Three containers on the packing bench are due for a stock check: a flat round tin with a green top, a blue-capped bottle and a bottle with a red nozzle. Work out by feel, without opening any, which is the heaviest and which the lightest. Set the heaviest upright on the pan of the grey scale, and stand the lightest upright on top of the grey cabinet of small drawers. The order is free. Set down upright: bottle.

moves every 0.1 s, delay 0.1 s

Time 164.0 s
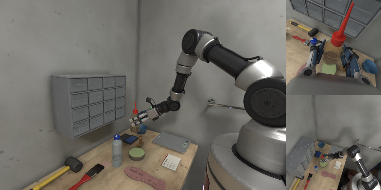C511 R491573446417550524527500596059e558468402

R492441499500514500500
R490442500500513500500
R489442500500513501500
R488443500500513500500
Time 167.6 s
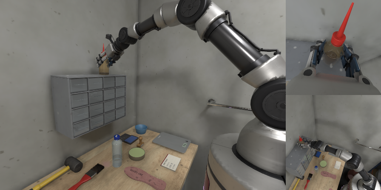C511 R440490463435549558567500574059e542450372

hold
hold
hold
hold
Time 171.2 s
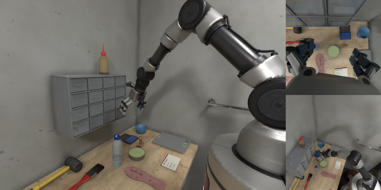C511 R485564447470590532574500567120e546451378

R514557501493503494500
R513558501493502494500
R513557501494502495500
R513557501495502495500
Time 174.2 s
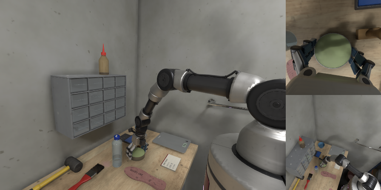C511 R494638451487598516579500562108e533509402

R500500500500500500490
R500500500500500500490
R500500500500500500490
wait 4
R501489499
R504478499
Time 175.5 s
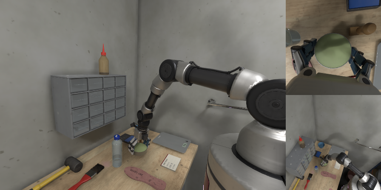C511 R499626451487598517580500559108e536497402

R550481522499511499500
R549486528500511499500
R549491532500511499500
R549493534500511500500
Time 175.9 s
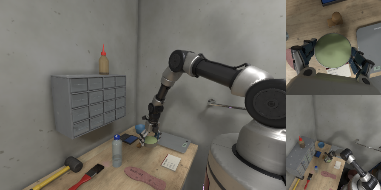C511 R518618460490598518588500548108e547488406

R548496535500511500500
R547498536501511500500
R546502536500510499500
R546505536500510499500
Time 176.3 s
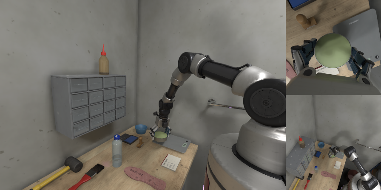C511 R537616474492598519594501534108e559490412

R543510535501510500500
R538515531501509500500
R529521523501506500500
R519525516501504499500
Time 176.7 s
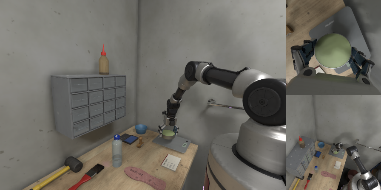C511 R554620488495598520598501521108e569501418

R510525508
R503521503
R500512500
hold
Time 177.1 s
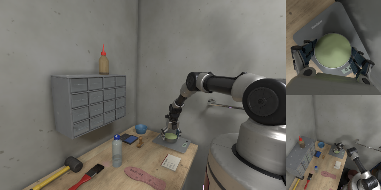C511 R559631493497598520599500517108e572514419

hold
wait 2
R499500500
R499502500
R500504500
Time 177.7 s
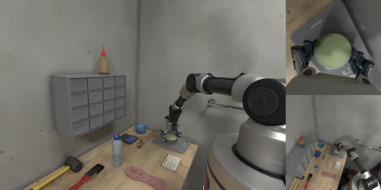C511 R559631493497598521598500517108e572514419

R500505500
R500505500
R500505499
R500499500
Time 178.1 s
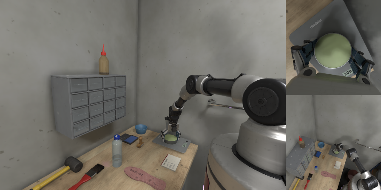C511 R559633493496598521598500517108e572516420

hold
R500499500
hold
hold
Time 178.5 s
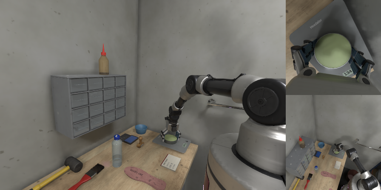C511 R559633493497598521598500517108e572515420

hold
R500500500500500500512
hold
hold
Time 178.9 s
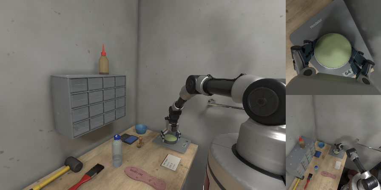C511 R559633493497598521598500517110e572515420

hold
R500499499
R500492499
R501483498
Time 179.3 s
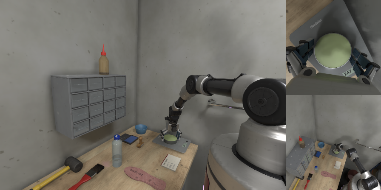C511 R559633493497598521598500517120e572514419

R501472497
R501464496
R500460496
R500461496
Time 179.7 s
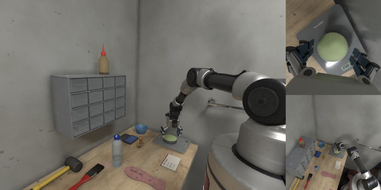C511 R559623492497598521598500517120e572504419

R500465496
R501469497
R501476497
R500481498
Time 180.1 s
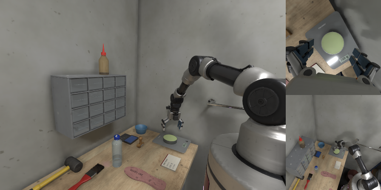C511 R559608490497598521598500517120e572491416

R500489499
hold
hold
hold
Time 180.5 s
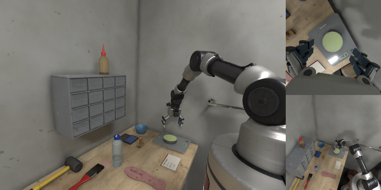C511 R560603490497598521598500517120e573487415

hold
hold
hold
hold
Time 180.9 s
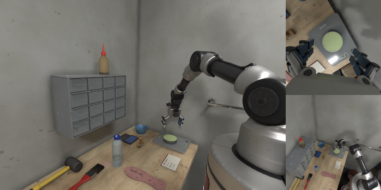C511 R560603490497598521598500517120e573487415

hold
hold
hold
hold
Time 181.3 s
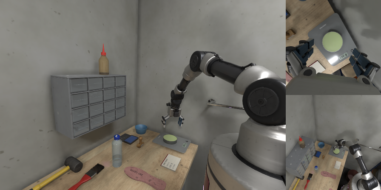C511 R560603490497598521598500517120e573487415

done
